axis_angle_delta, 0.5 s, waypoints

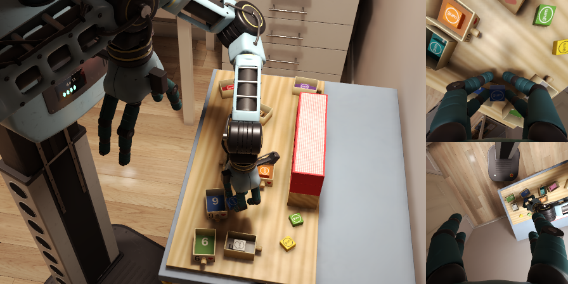R 336 -94 1312, 0 0 -100, 0 100 0, 112, tips 19 -66 131, 19 66 131, -19 66 131, -19 -66 131. L 388 145 878, -2 3 -100, 83 -55 -3, 13, tips 19 16 130, 19 -13 129, -19 -19 131, -19 21 131. Base. Camera 718 -492 1873, -36 56 -74, 85 53 -1

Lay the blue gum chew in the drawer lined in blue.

left position: -4.3 -0.5 0.0; rotation: 0.08 0.13 -0.99 19.8; gripper: 1.3; thumb: 0.0 -0.1 0.0; index: 0.0 0.1 0.0; middle: 0.0 0.7 -0.2; ring: 0.0 -0.7 -0.2
base: 0.0 0.0 0.0
